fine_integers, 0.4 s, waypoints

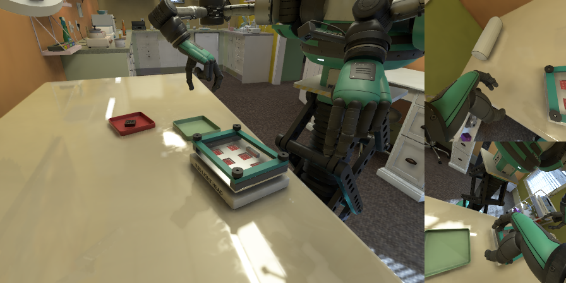R 390 -231 186, 0 0 -100, -75 66 0, 55, tips 15 12 125, 24 81 125, 6 82 126, -10 41 66, -21 39 60. L 392 198 186, 0 0 -100, -87 -50 0, 55, tips 15 -11 124, 23 -82 125, 6 -81 125, -10 -40 66, -21 -39 60. Base. Camera 780 372 380, -51 -72 -47, -82 58 1
38965,-23132,18641,-12855,28634,-21,5459,1510,1193,12460,2399,8115,12542,626,8188,12562,-961,4069,6557,-2139,3870,5960,39230,19815,18595,-27204,15685,59,5514,1496,-1148,12390,2345,-8197,12532,630,-8127,12481,-968,-4027,6597,-2099,-3894,5964,0,0,0

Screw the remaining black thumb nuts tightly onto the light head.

done
